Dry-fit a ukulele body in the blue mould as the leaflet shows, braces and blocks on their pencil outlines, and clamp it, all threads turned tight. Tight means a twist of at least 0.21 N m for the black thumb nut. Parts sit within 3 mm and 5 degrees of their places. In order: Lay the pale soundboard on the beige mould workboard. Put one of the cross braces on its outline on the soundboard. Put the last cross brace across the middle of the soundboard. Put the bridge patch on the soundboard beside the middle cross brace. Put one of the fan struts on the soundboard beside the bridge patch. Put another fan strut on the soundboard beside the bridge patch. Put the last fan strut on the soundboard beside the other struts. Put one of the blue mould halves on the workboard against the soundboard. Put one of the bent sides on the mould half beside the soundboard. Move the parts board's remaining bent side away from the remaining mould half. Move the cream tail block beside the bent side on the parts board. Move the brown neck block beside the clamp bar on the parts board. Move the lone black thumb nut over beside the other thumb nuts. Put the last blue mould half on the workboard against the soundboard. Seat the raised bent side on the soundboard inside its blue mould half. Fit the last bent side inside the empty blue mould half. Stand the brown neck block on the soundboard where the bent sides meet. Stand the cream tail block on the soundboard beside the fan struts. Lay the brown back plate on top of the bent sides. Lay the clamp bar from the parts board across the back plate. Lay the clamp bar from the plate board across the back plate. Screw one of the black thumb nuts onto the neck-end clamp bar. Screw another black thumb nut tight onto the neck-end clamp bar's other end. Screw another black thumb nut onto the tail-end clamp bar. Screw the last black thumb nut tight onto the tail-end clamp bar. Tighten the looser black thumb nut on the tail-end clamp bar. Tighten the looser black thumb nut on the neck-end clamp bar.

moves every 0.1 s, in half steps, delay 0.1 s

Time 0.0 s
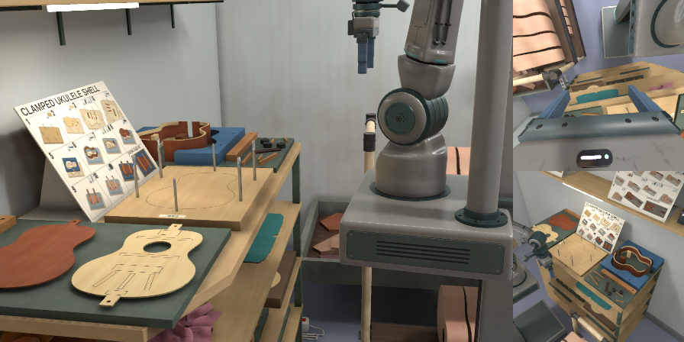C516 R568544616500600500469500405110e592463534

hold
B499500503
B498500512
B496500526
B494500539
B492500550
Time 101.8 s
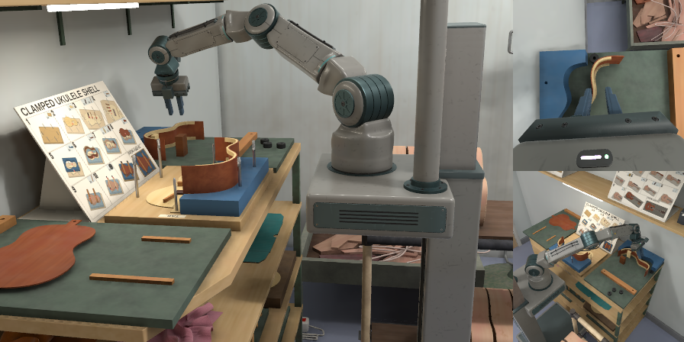C516 R431588715507591540599499484025e503520651

R489528507493506500500
R496512502
hold
hold
hold
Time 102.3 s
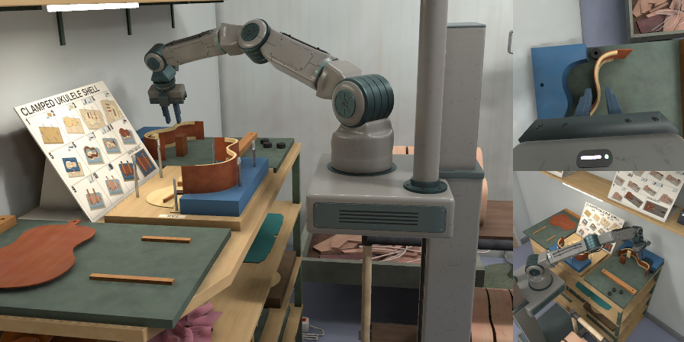C516 R429592716508593537598499481025e500526651

R499516502
R499530502502500501500
R500532500
R501524498
R500514500
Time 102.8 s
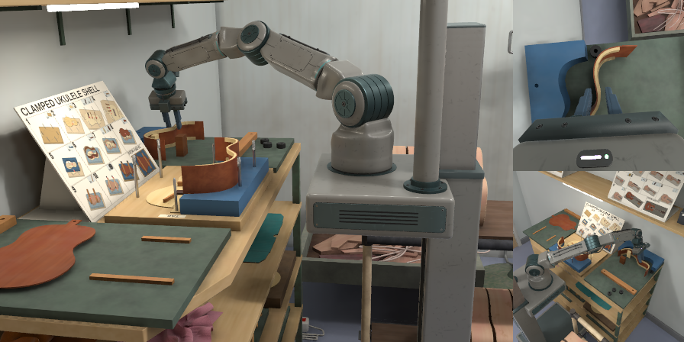C516 R429598716508592538598500481025e500527651

hold
hold
hold
R501500498500500500475
hold
hold
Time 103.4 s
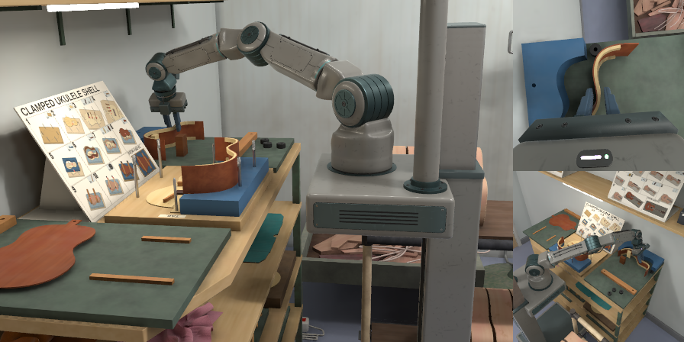C516 R429599716508592538598500481007e500528652

hold
hold
hold
R500486500
R500474500
R500470500
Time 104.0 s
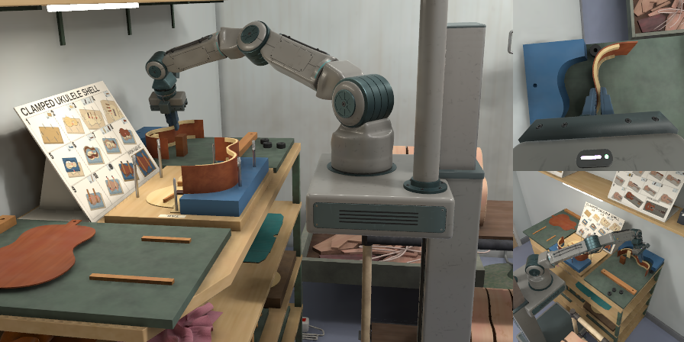C516 R430596716508592538598500481007e500526651

R498474499
R498484499
hold
R502498501
hold
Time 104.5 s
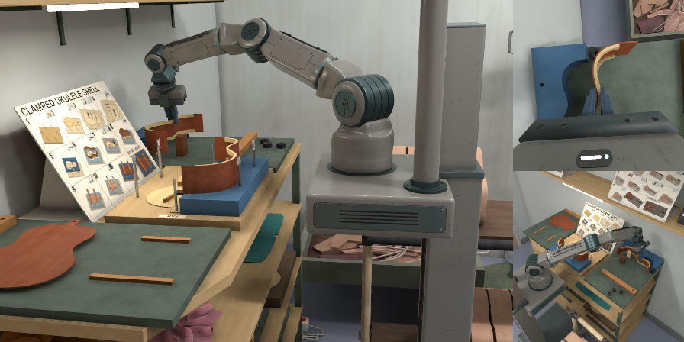C516 R429593716508592538598500481007e501525651

hold
hold
R500508500
R500516500
R498520499
R498520499
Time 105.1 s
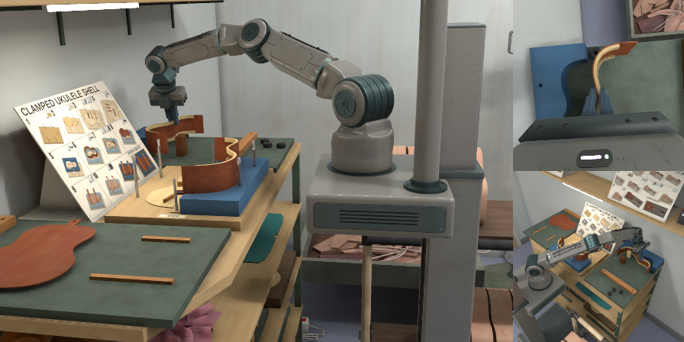C516 R429595716508592538598500481007e500526651

R500518500e500512507
R500516500
R500510500
hold
R501500498
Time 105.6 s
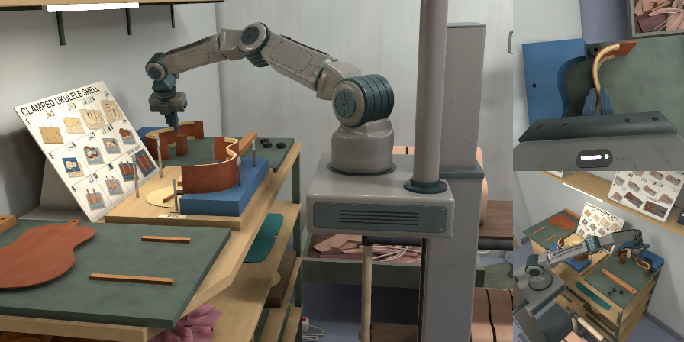C516 R429599716507592538598500481007e500528652

hold
hold
R500500500498500499518
hold
R500500500
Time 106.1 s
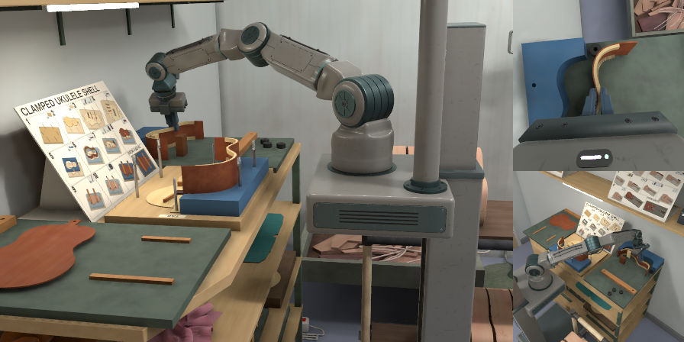C516 R429599716508593537598499481024e500529652

hold
hold
hold
R500500500502500501475
hold
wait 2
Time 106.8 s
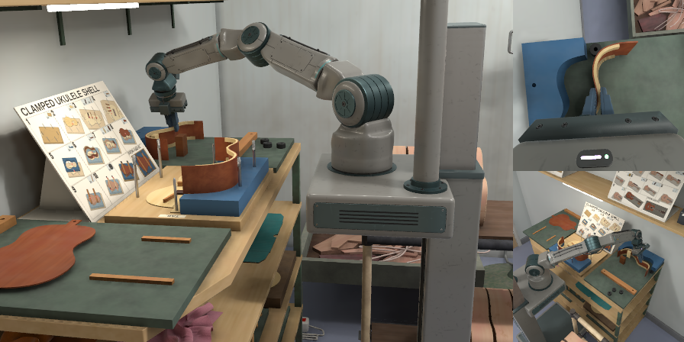C516 R429599716507592538598500481007e500528652

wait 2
R500478500
R500456500
R500440500
R503434499
R516428496498498499500
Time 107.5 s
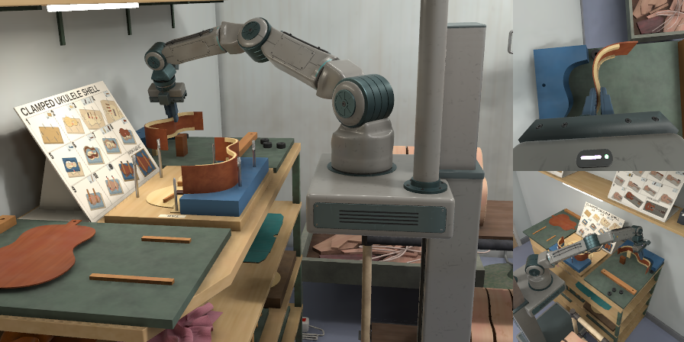C516 R429587716507592538598500481007e501523650

R535430492
R564442489500496500500e574420508
R588462484500492500500e601408510
R603484481499492502500e606412504
R604506480499492502500
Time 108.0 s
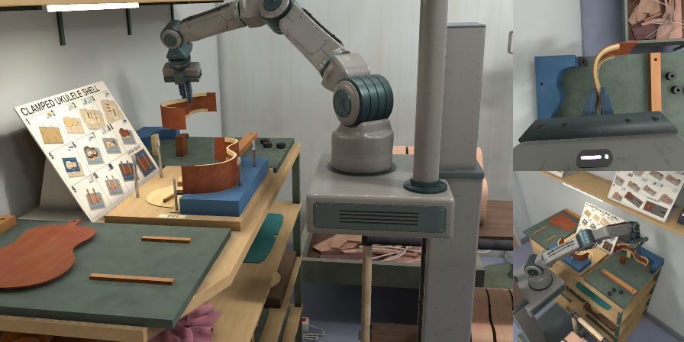C516 R448575712505592538599500487007e522502651

R592532481498492499500
R575554486498494499500
R546572492
R523578497
R505566499e493524519
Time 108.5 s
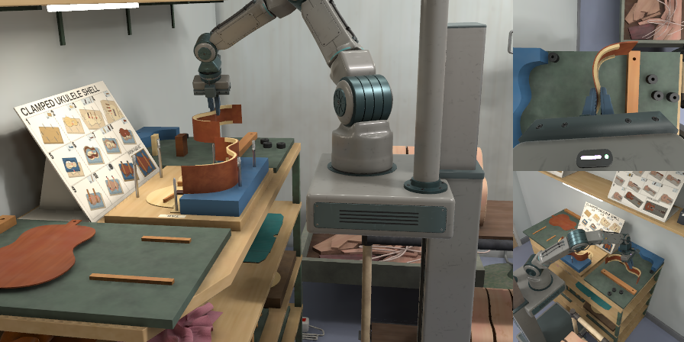C516 R465590709504592538600500491007e533496651

R501546498e495520516
R503522499
hold
hold
hold
R500504500
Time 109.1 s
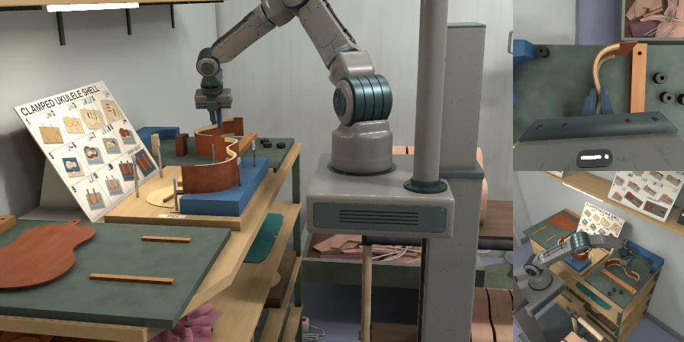C516 R465596709503592538600500491007e532499653

R502508501501500503500
R502510501
R502508501
R498508499
R498508499
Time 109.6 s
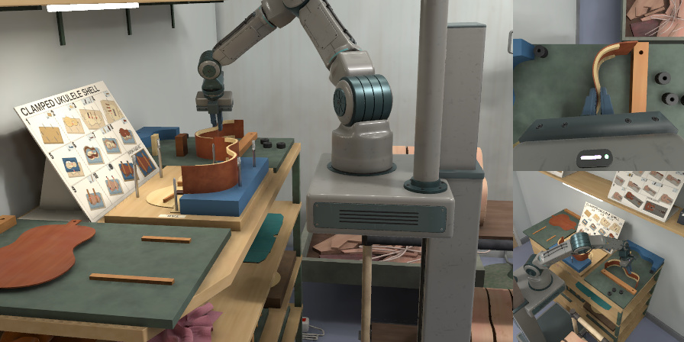C516 R465599709502592538600501491007e532499654

hold
hold
R500500500500500500510
hold
hold
hold
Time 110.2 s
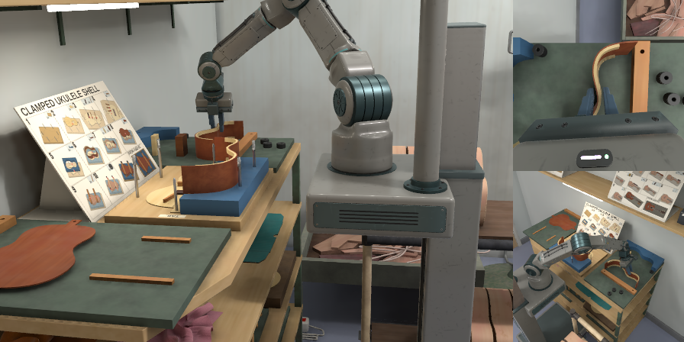C516 R465599709502592538600501491017e532500654

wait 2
R500482500
R498464499500502500500
R492460493498510503500
R481468489496518507500
R466480483493532512500
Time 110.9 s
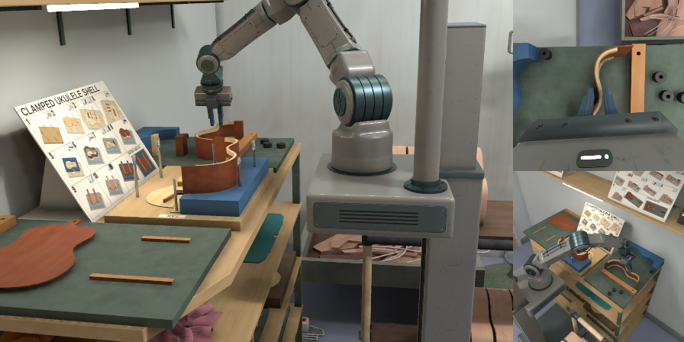C516 R464593708503593537599503486017e532497652

R454490476490546517529
R445498471487554518500
R444498470486556517500e462526501
R444498470486558517500e462526501
R444498470487560515500e458526497
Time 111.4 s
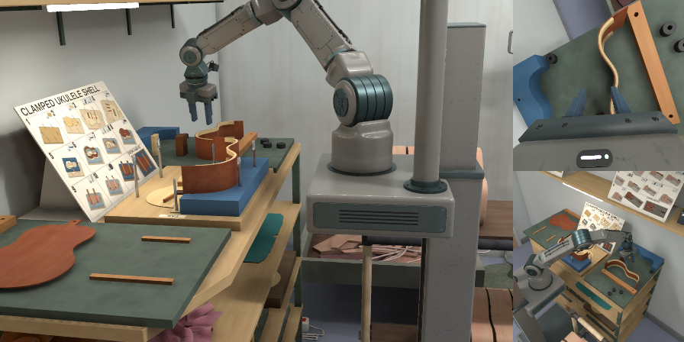C516 R451590701502597526581514442046e522502651

R442500469488560514500e455526495
R442502469488560514500
R443502471487560511500
R444502470486560508500
R442504469486560508500
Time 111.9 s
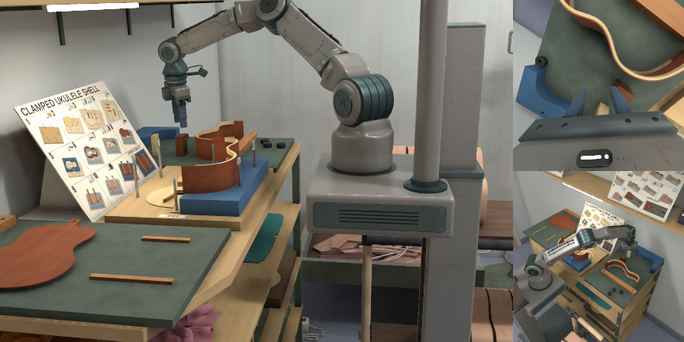C516 R435590693502599513534511407046e509510649

R444504470487558506500
R451504474489552503500
R459506479492542502500
R474510485494528503500
R488514493496516502500
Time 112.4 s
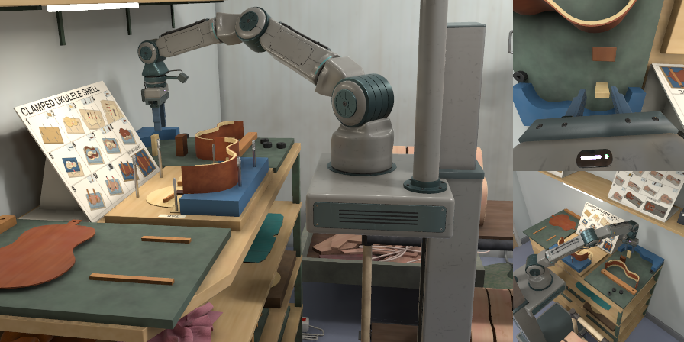C516 R421592686501600502486502401046e498520646

R495512497
hold
hold
hold
R501514503500502500500
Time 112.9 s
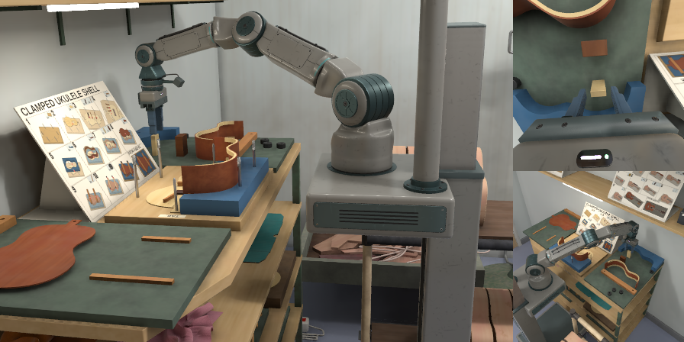C516 R420594685500600501482501402046e497520646

R500530500
R500532500498502499500
R500524500
R500514500
hold
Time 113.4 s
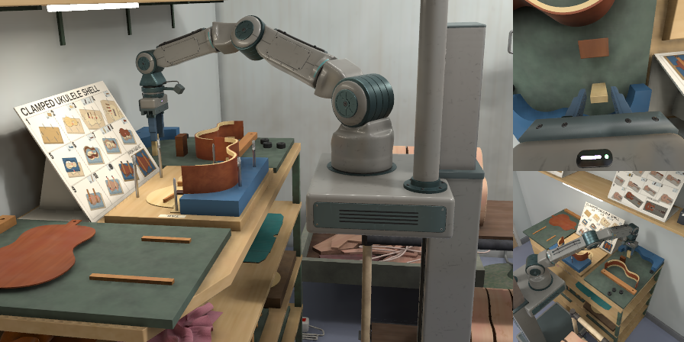C516 R420600685500600500480500402046e497524646

hold
hold
R500498500502500501460
R500498500502500501460
R500498500500500500469
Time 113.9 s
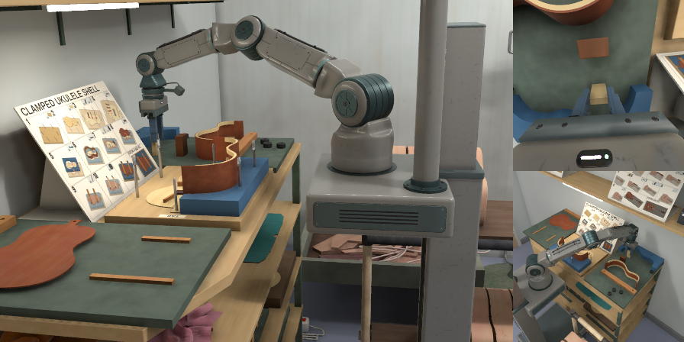C516 R420600685500600501480501402031e497523646

R500500500
hold
hold
hold
R503482502
R512462507
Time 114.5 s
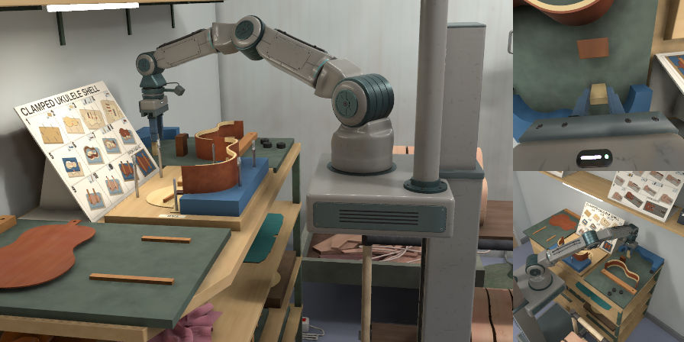C516 R420600685500600500480500402031e497522646

R531444518e531468511
R548436528
R561432535
R565436531
R570452511
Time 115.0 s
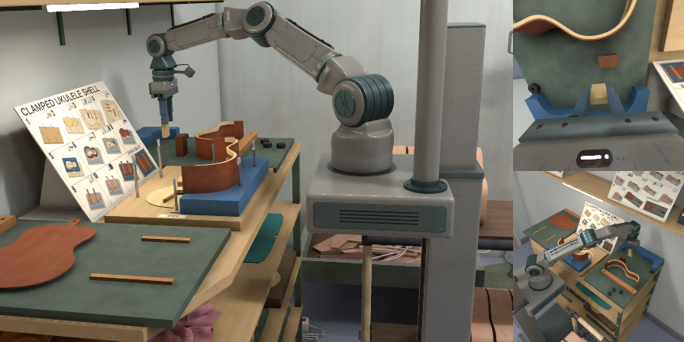C516 R432584692500600501480501402031e509510649

R574470488
R581484468
R586494455
R589502450e577434475
R588508452
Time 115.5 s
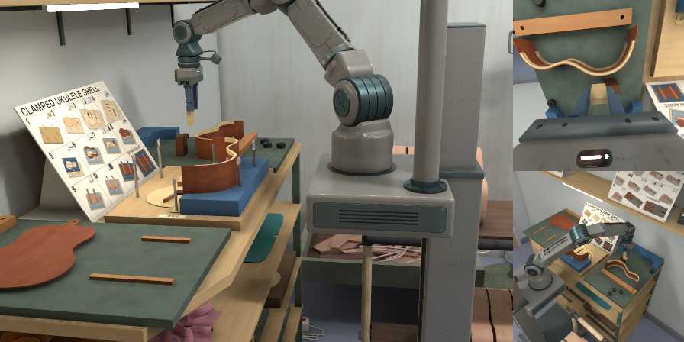C516 R453578685500600501480501402031e529490644

R578526457498498499500
R563546463
R542564476
R522572490
R506560497
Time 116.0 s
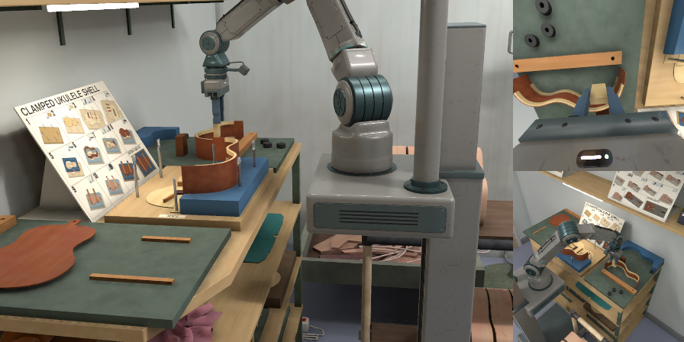C516 R470590675500600500481500402031e536486642

R501540498
R500518500
R500506500
hold
hold
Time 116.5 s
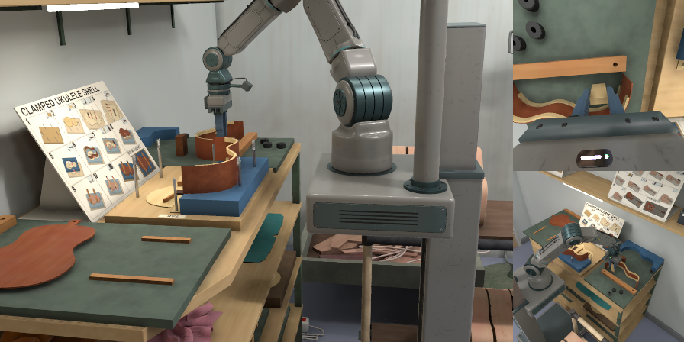C516 R471597675500600500481500402031e535488644

R500506500
R500512500
R500514500
R501512498
hold
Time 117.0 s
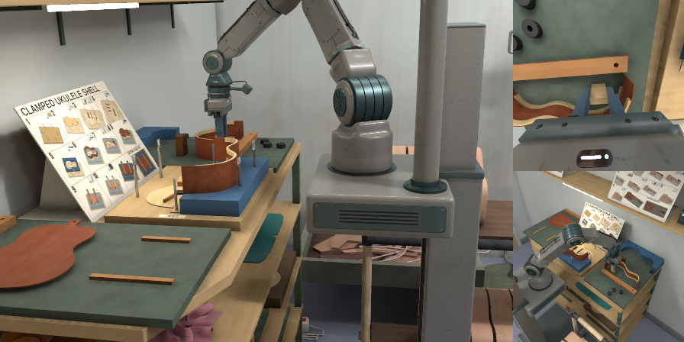C516 R471600675500600500481500402031e534489644

R500502500
hold
hold
R500502500500500500511
hold
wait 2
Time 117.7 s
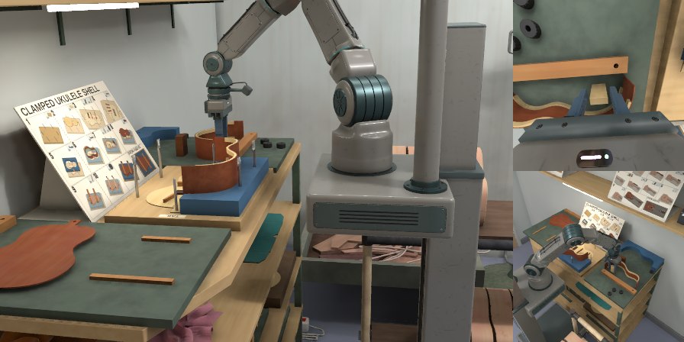C516 R471600675500600500481500402042e534489645

R500498500
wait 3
R500480500e510494499
R497462501
R479458504
R454468508
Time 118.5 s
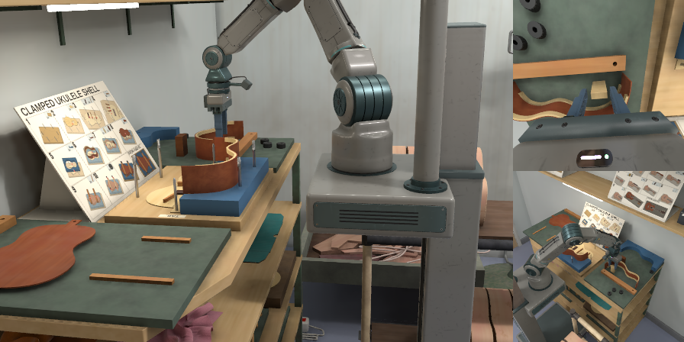C516 R469594675500600500481500402042e535487643

R426482512
R409494517500498500514
R404504518
R411510518
R433510512e452548511
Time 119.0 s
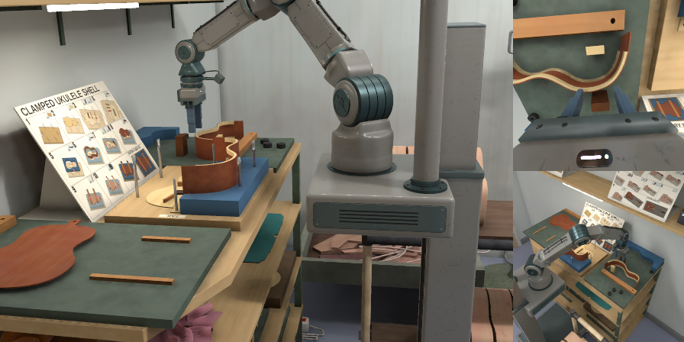C516 R446592680501600500482500402056e519499647

R457508507e472534509
R481504505
R495500501
hold
hold
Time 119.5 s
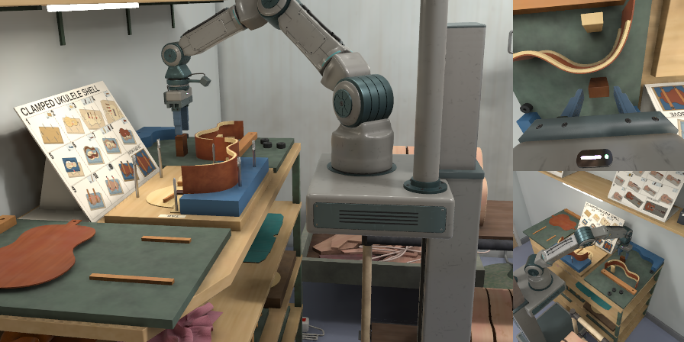C516 R440593681500600500482500402056e515503648

R500516500
R500530500500502500500
R500532500
R500524500
R500512500
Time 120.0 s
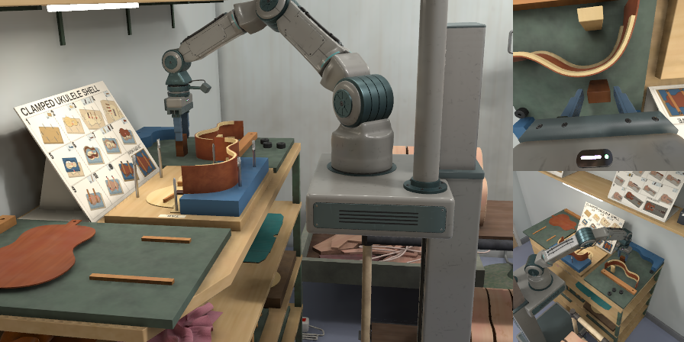C516 R440600681500600500481500402056e514506649

R500504500
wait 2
R500500500500500500460
R500500500500500500460
R500500500500500500460
R500500500500500500490
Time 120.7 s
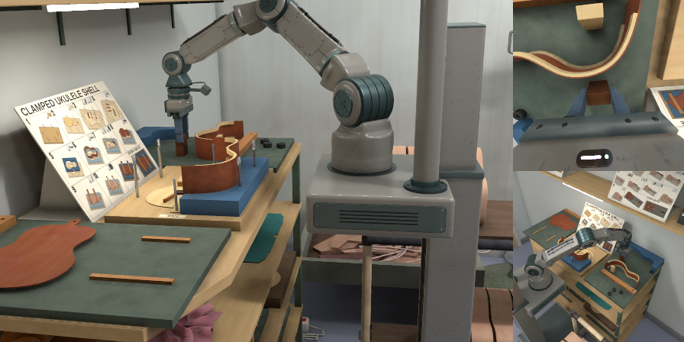C516 R440600681500600500481500402041e514506649

R500500500500500500490
R500500500500500500490
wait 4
R500480500
R501458498
R506436497
R516424493
R535426483
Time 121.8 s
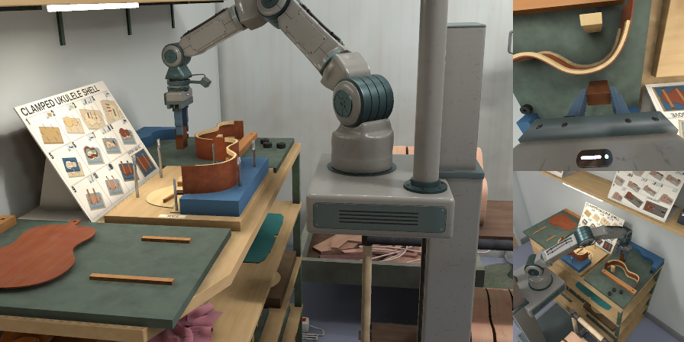C516 R441590681500600500481500402041e517500646

R556440470
R575462462e567436472
R587482458e571440469
R592494456
R592498454
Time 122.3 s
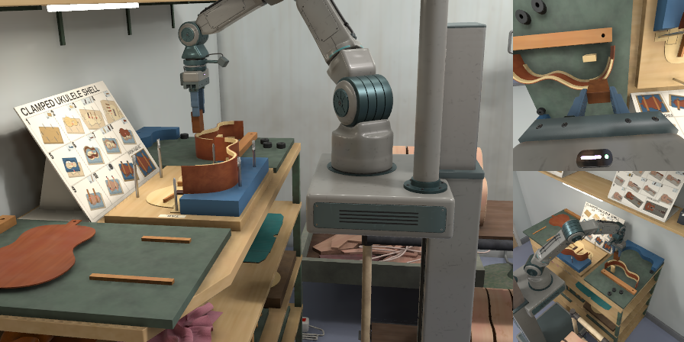C516 R459579672500600500481500402041e534482637

R592504454
R591514455
R583534460
R574552464
R565562468e521494496
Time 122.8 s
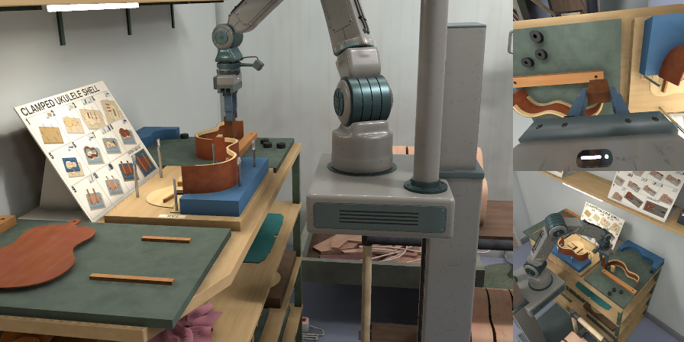C516 R483584659500600500481500402041e546473625

R555560472
R539548481
R519532490500498500500
R506516497
R503506499
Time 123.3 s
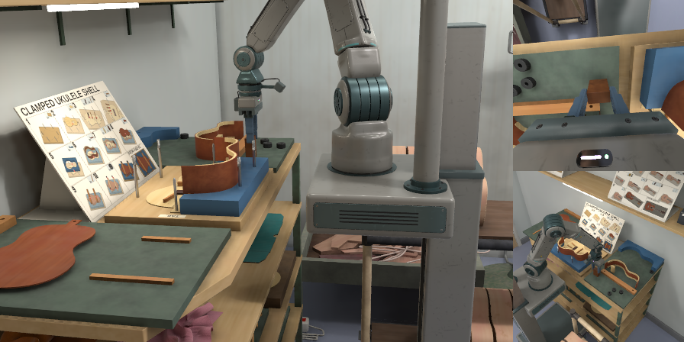C516 R494597654500600500482500402041e547473627

hold
hold
R500496500501500503500
hold
R501500498501500503500
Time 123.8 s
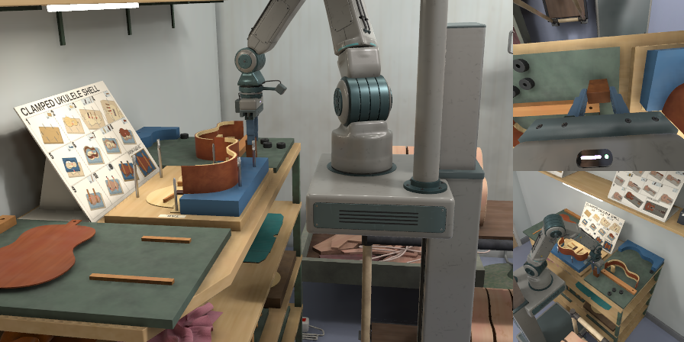C516 R494597654499600500482500402041e548473627

R500504500501500503500
R502508501
R502510501
R500508500
hold
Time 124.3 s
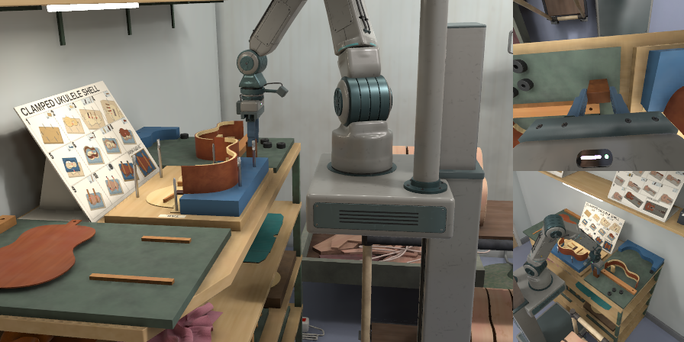C516 R494599654498600501482500402041e547473628

hold
R500500500500500500511
hold
hold
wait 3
R499480502499502502500
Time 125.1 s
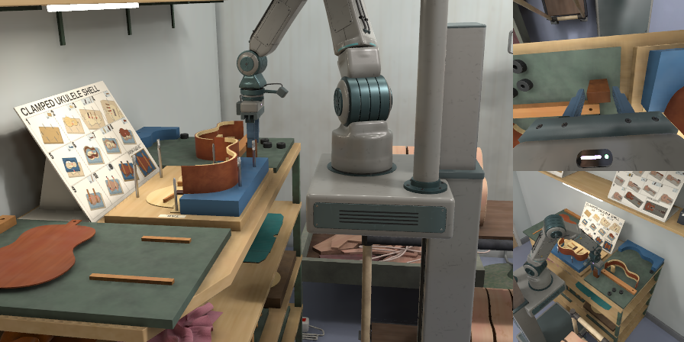C516 R494599654498600501482500402052e547474628

R495464504499506502500
R488466516501518503500
R478478529501532505500
R467490545499548509500
R460494553498560511490
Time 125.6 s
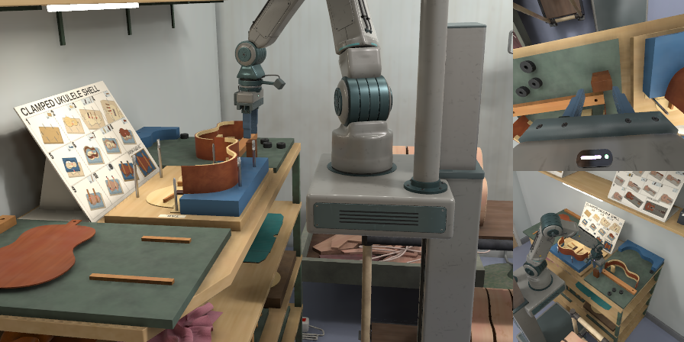C516 R491592659494600502464500407052e548472626

R457496558498564511500
R456496560497566512500
R456496560495566513500e481520528
R458496561495566513500e481520528
R457496563494566515500
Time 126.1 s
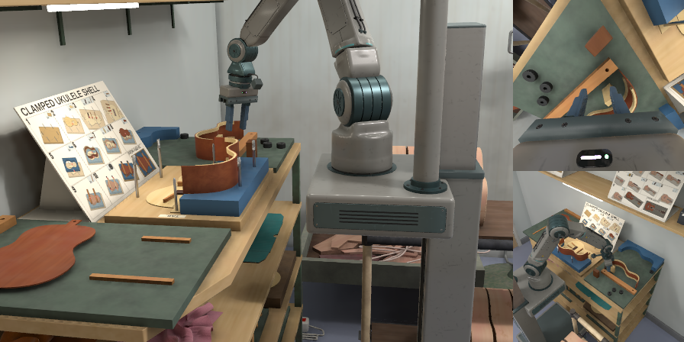C516 R479591675485599504417490445042e542477632

R454494559491564516500
R456494560489564515500
R458496561489564515500
R456496560489564515500
R454494559488564516500
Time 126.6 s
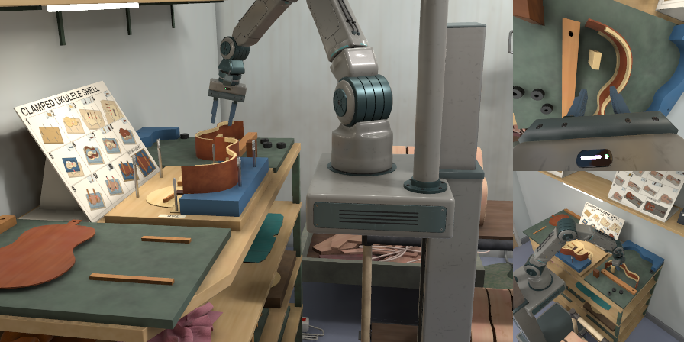C516 R467590692476597508403475505042e534484639

R454494559486564517500
R456496560485564519500
R458496561483562518500
R457498558483562518500e476536525
R457504558481562517500
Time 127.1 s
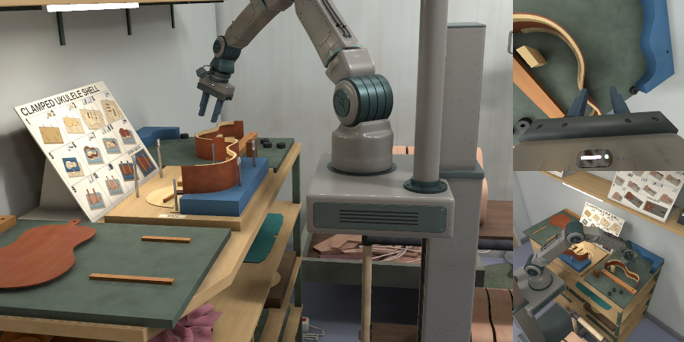C516 R456588709466593511429467562042e526493645

R456512560480562518500
R456524560479560520500
R456534560477560519500
R458540561475560520500
R456542560475558520500
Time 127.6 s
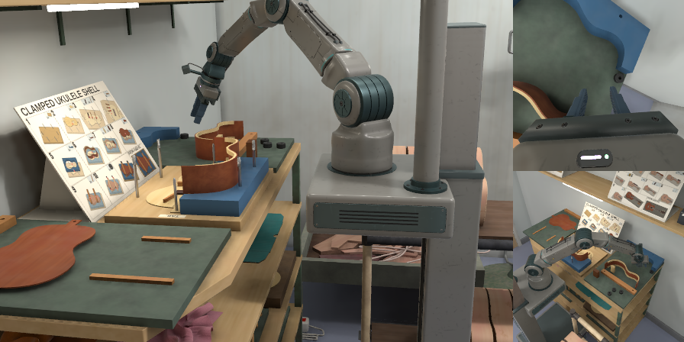C516 R444594725457589514482476596042e517509653

R460540558477556519500
R464536551478550517500
R472526537482538515500
R480518526490524510500
R492506514495512504500
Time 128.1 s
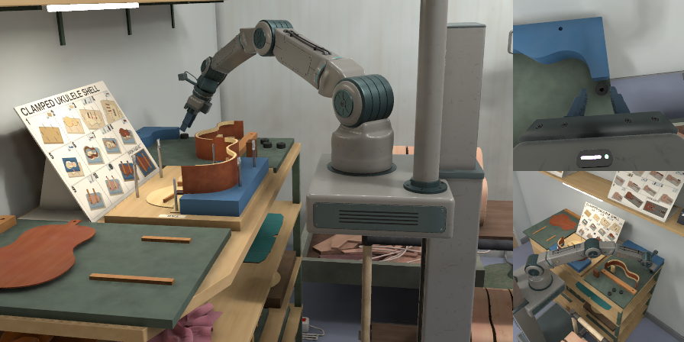C516 R434603738451585517528497596042e510528659

R498502503499504502500
hold
hold
R500514500
R500528500
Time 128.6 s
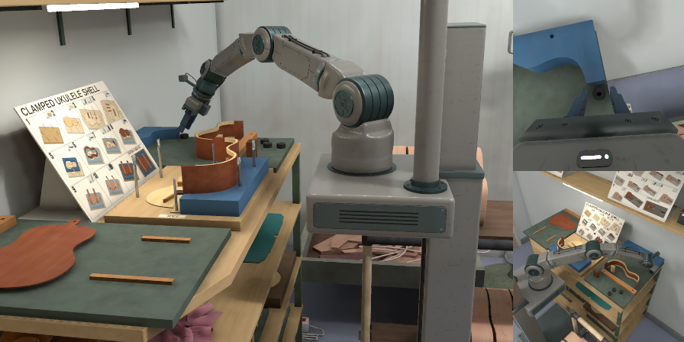C516 R433604739450585518531499595042e510528659

R500530500
R502520501
R502510501500498500500
hold
hold
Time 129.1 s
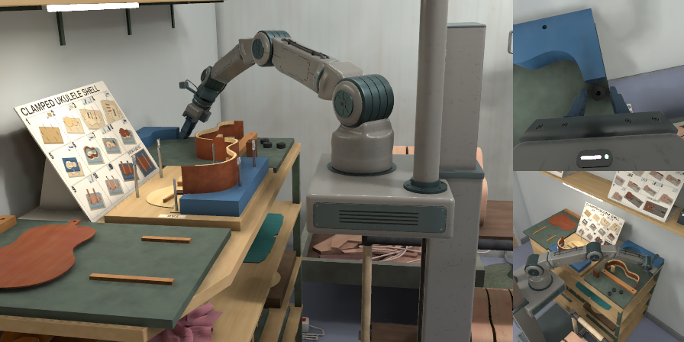C516 R434610739450585517530499595042e510532660

hold
R500500500500500500460
R500500500500500500460
R500500500500500500473
hold
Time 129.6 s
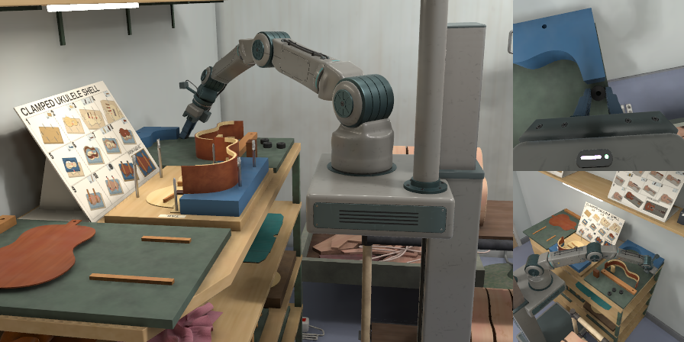C516 R434610740450585517530499595026e510532660

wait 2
R503482495
R510464490
R527450477500502500500
R546450460
R558450448
